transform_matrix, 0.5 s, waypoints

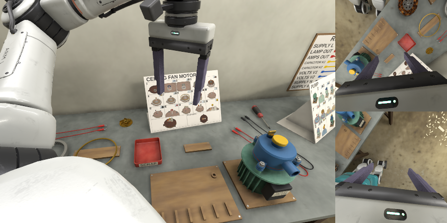R 335 -286 465, 0 0 -100, 0 -100 0, 128. L 385 308 379, 4 3 -100, -33 94 2, 94. Base. Head 48 36. Camera 129 65 577, 54 60 -59, 74 -67 0
right matrix: 1.000 0.000 0.000 0.335 0.000 -1.000 0.002 -0.286 0.000 -0.002 -1.000 0.465; gripper: 0.128
left matrix: -0.944 -0.329 0.039 0.385 -0.328 0.944 0.032 0.308 -0.047 0.017 -0.999 0.379; gripper: 0.094
base: 0.000 0.000 0.000
head: 0.836 0.629

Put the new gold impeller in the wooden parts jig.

right matrix: 1.000 0.000 0.000 0.335 0.000 -1.000 0.000 -0.286 0.000 0.000 -1.000 0.465
left matrix: -0.845 -0.531 0.066 0.393 -0.526 0.847 0.075 0.500 -0.096 0.029 -0.995 0.347
head: 0.834 0.629
